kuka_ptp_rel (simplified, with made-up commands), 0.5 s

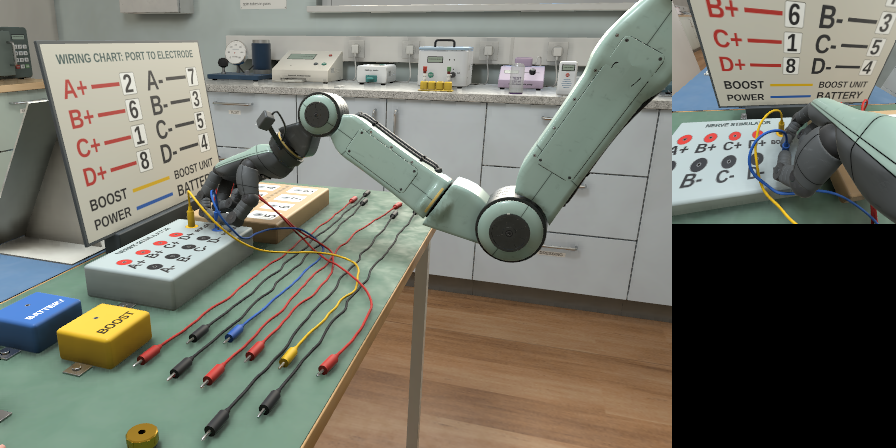R joints 2 20 102 8 -76 35, 734 55 778, 22 46 -86, 91 -42 0, 0, tips 22 43 127, 27 68 131, 8 53 77, -13 51 69. Torso joints 463. Base. Camera 236 881 1084, 31 -90 -30, -94 -33 1

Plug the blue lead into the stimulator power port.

PTP_REL {A1 -0.01, A2 -0.47, A3 -0.65, A4 0.04, A5 1.11, A6 -0.14}
GRIP(0.6)
SET_ring({ring_x -1.0, ring_y 0.9, ring_z -0.5})
